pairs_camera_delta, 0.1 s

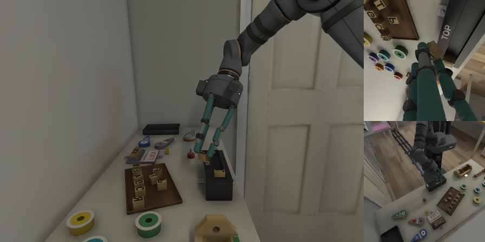R 54 74 546, -36 92 -19, 58 38 72, 30. Base. Camera 320, -4 -97 -25

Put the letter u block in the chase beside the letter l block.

position x=+9 y=+1 z=-7 rotation rx=-1.9 ry=-9.5 rz=-1.0 grip=-5 | base forward=+0 left=+0 turn_left=+0.0
